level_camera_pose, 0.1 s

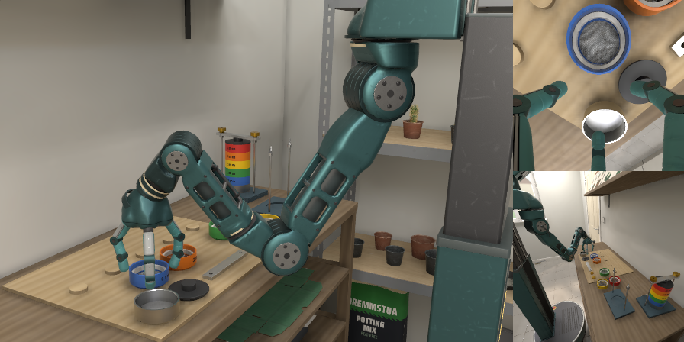R -197 436 942, 0 100 0, 95 0 -30, 91, tips 0 -53 153, 47 27 153, -46 27 153. Base. Camera 509, 0 25 97, 100 -2 0
R451609485500600500595500470091t500500500i500500500m500500500 B500500500

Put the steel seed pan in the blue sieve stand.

R453609481501600500597499476091
